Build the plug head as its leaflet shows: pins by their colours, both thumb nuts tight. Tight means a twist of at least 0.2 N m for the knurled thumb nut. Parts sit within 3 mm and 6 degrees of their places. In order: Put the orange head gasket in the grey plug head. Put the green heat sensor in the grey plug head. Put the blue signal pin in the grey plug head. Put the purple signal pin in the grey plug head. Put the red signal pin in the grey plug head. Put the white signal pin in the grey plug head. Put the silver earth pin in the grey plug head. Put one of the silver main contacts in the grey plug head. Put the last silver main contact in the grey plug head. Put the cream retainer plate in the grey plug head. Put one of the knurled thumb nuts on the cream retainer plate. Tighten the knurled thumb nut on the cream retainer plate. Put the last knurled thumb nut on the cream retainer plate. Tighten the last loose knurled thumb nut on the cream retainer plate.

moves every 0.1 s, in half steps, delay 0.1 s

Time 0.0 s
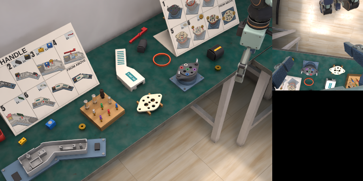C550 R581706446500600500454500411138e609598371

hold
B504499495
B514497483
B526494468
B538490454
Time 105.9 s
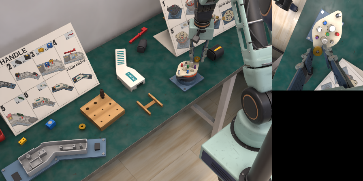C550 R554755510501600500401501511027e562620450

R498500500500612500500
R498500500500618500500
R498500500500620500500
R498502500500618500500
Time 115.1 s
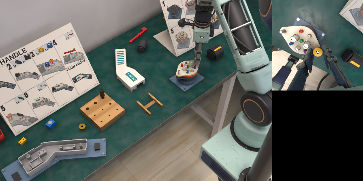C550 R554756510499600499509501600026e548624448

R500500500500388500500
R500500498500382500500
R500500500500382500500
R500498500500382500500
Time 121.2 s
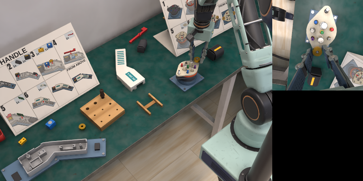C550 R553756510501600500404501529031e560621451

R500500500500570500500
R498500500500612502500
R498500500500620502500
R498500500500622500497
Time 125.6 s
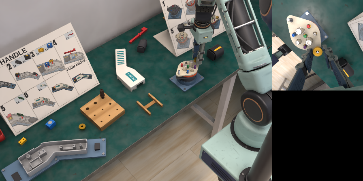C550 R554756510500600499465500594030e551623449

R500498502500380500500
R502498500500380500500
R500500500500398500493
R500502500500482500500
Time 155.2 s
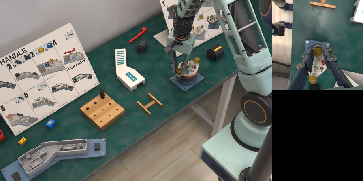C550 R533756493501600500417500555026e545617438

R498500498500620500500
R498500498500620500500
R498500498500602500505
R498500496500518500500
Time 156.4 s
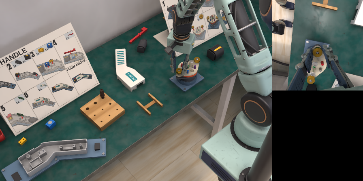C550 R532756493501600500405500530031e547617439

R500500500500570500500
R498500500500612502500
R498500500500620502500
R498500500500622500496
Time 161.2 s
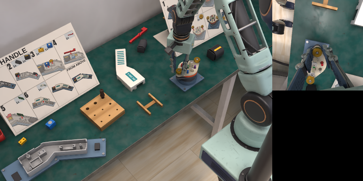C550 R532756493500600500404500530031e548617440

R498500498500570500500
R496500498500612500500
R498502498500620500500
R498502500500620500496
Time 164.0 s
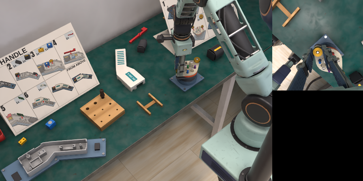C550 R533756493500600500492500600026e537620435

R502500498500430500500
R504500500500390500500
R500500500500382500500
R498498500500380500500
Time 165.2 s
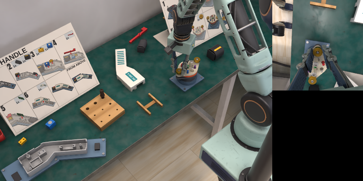C550 R533756493500600500416500554027e545618439

R500500498500620500500
R500500498500618500500
R500500498500602500514
R500500496500518498504
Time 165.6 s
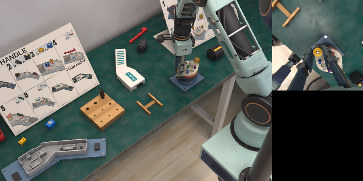C550 R533756493500600500492500600026e537620435

R500500498500430498500
R500500502500388500500
R500500502500382500500
R500500500500380500500
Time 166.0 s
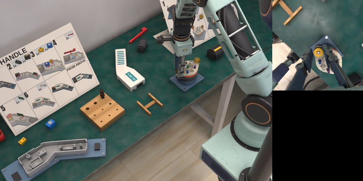C550 R533756492500600500475500597030e539619436

R500500500500382500500
R500500500500382500500
R500500500500398500493
R500500500500480500500
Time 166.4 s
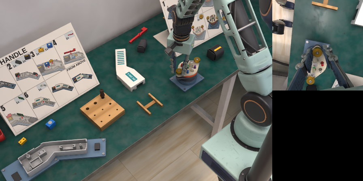C550 R532756493501600500405501530031e547617440

R500500500500572502500
R498500500500614502500
R498500500500620500500
R498500500500620500497
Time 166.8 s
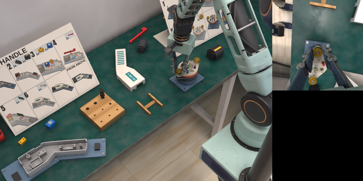C550 R532756493500600500417500555026e545618439

R500500500500620500500
R500500498500618500500
R500498498500602500505
R500500498500518500500
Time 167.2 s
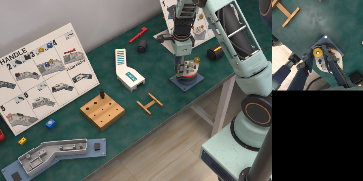C550 R533757493500600500492500600026e536620435

R500500496500430498500
R502500500500388500500
R500500500500380500500
R500498502500380500500
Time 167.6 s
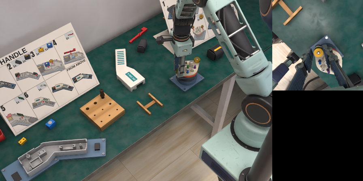C550 R532757492500600500475500597031e539619436

R500500500500382500500
R500500500500380500500
R500500500500398500493
R500500500500484500500
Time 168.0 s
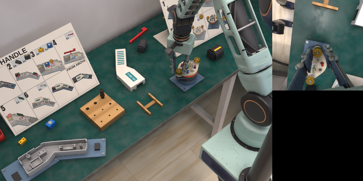C550 R532757493500600500404500529031e547617440

R500500500500570500500
R496500500500610500500
R498500500500622500500
R498500498500624502497
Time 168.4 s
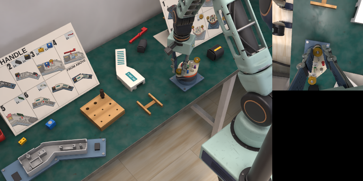C550 R533757493501600500416501554026e545618439

R498500498500620500500
R498500498500618500500
R500498498500602500505
R500500498500520500500
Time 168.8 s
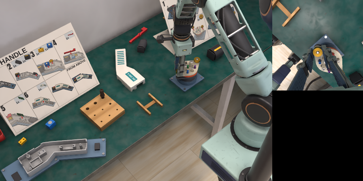C550 R533757493500600500491500600026e536620435

R500500496500430500500
R502498500500390500500
R500498500500384500500
R498498500500380500500
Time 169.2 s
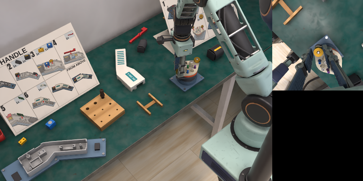C550 R533757493500600500464500593031e539619436

R500500500500380500500
R500500500500382500500
R500500500500398500493
R500500500500482500500
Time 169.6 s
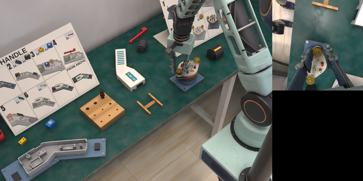C550 R532756493500600500404500529031e547617440

R500500500500572500500
R498500502500612500500
R498500502500620500500
R500500500500620500497
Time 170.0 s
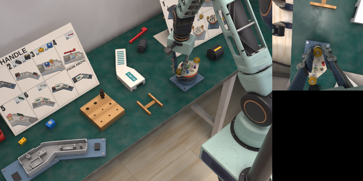C550 R532756493501600500416501555026e545618439

R500500500500620500500
R500500498500620500500
R500500498500602498505
R500500496500518498500
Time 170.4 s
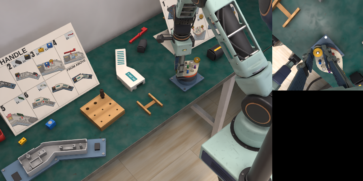C550 R533757493499600499492501600026e536620435

R502500496500428500500
R502500500502388500500
R500500500502380500500
R500500500500380500500
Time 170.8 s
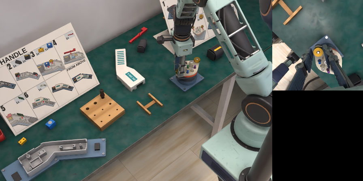C550 R533757493500600500464500593031e539619436

R502500500498380500500
R500500502500382500500
R498498502500392500500
R500500500500432500500
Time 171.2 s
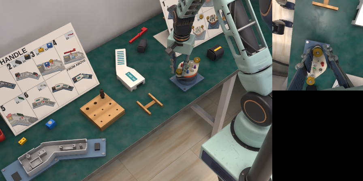C550 R532757493500600500404500529031e547617440

R500500500500476500500
hold
hold
R500502500500550500489
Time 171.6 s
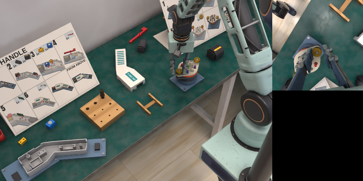C550 R532756493500600500400500499031e550617441

R500502500500600500500
R500500498500616500500
R498500498500618502500
R498500498500620500500
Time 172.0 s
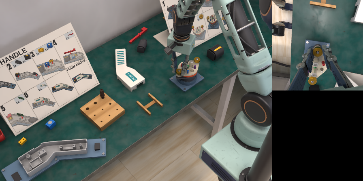C550 R533757493501600500416501555026e544618439

R498500498500620500492
R498498498500620500500
R498498498500610500500
R498498498500568500500
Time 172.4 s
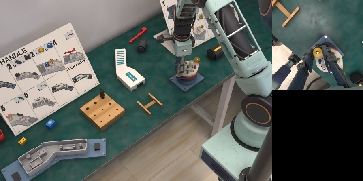C550 R533757493500600500481500598026e536620435

R498498496500514500515
R498498496500454500505
R498498496500404500500
R500498500500384500500
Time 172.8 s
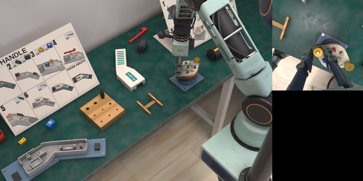C550 R533757492500600500507500600031e535621434

R502500500500380500500
R500500500500382500500
R500500500500382500500
R500500502500382500500
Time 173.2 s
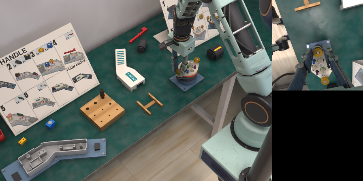C550 R532757493500600500427500568031e543618438

R500500502500398500489
R500500500500482500500
R500500498498570500500
R498500498500612500500
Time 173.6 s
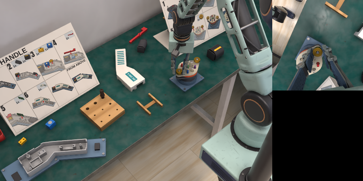C550 R532757493500600500401500516026e548617440

R498500498500620500500
R498500498500622500493
R498500498500620500504
R498500498500622500500
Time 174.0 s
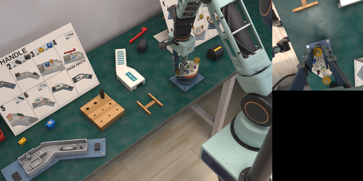C550 R533757493500600500448500585025e540619437

R498498498500614500500
R498498498500570500500
R498498496500516500514
R498498496500454500505
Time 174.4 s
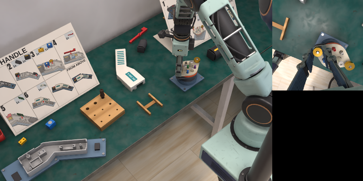C550 R533757493500600500520500598025e533622433

R500500500500406500500
R502502502500386500500
R500500500500384500500
R500498500500382500500
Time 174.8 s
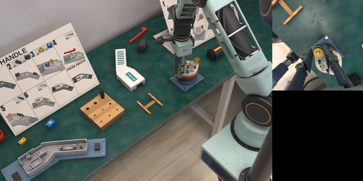C550 R533757493500600500463500593031e539620436

R500500500500382500500
R500500500500384500500
R500500500500398500489
R500500500500480500500
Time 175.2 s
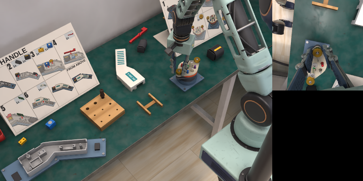C550 R532757493500600500405500530031e547618440

R500500500500572500500
R498500500500612500500
R498500500500622500500
R498500500500622500493
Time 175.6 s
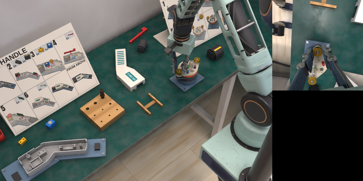C550 R533757493501600500416501554026e544618439

R498498498500620500504
R500498498500618500500
R500498498500610500500
R500498496500570500500
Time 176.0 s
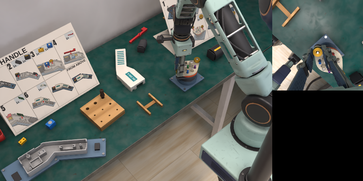C550 R533757493500600500491500600025e536621435

R500498496500516500515
R500498496500454500505
R500498502500406500500
R500500502500384500500
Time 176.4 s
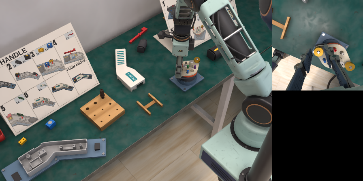C550 R533757492500600500507500600034e534621434

R500500500500382500500
R500500498500380500500
R500500500500380500500
R500500500500384500500
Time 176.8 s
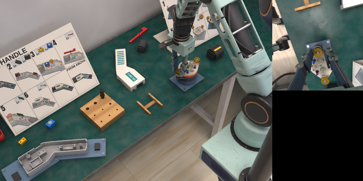C550 R532757493500600500426500568031e543618438

R500500500500398500489
R500500500500482500500
R500500498500570502500
R496500498500612502500
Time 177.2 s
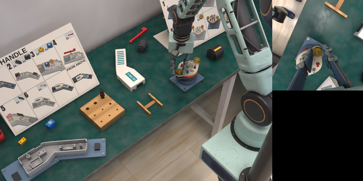C550 R532757493501600500401501517026e548617440

R498500500500622500500
R500500500498620500492
R502500500500616500500
R502500500500470500500
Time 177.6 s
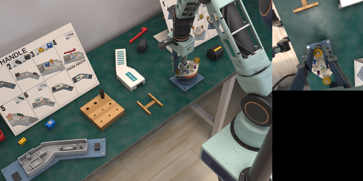C550 R532757493500600500448500585026e540619436

hold
hold
R500500500
R500500500500500500504
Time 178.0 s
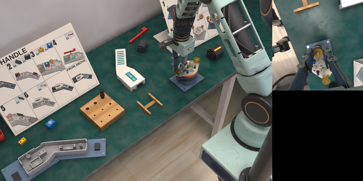C550 R532757493500600500437500578026e541619437

R500500500500502500500
R500500500500512500500
R500500500500520500500
R500500500500524500500
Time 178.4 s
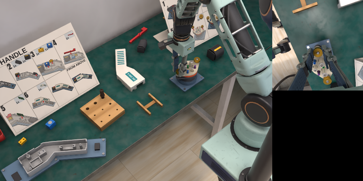C550 R532757493500600500442500581026e541619437

R500500500500524500500
R500500500500524500500
R500500498500522498500
R500500498500516498500
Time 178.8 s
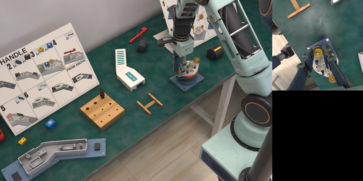C550 R532757493500600500456500590026e539619436

R502500498500512500500
R502500498500510502500
R502500498500510500500
R502500498500510500500
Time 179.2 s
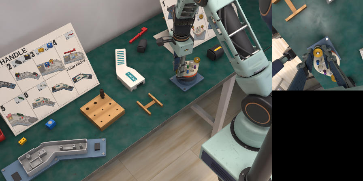C550 R532757493500600500464500593026e538619435

R502500498498510500500
R500500500500498500500
hold
hold
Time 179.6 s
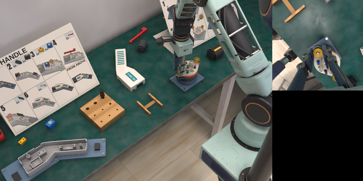C550 R532757493500600500466500594026e538620435

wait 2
R500500500500504500500
R500500500500510500500
R500500500500510500500
hold
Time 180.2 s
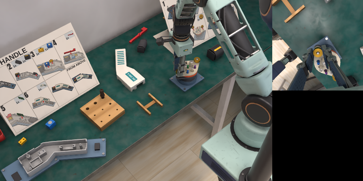C550 R532757493500600500468500595026e538620435

hold
R500500500500504500515
R500500500500502500505
hold
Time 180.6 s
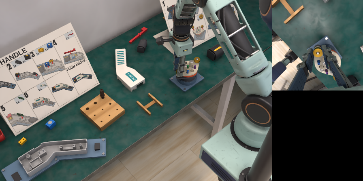C550 R532757493500600500470500595026e538620435

hold
R500488500
R502468500
R506448502500502500510
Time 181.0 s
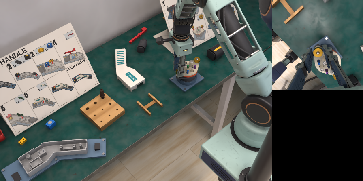C550 R532756493500600500470500596031e538619435

R510434508
R518428518500500500530
R528428526
R530440526498500500521
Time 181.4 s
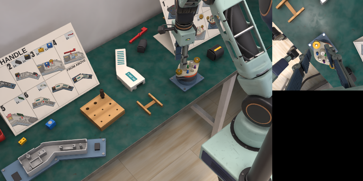C550 R535742495500600501471499596050e543613429

R524454522
R516472514500500498500
hold
hold
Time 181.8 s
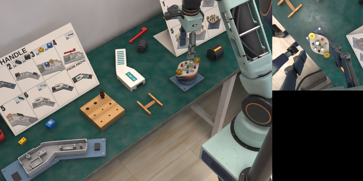C550 R540732499500600500471500596070e547610427

R500500500
hold
hold
hold
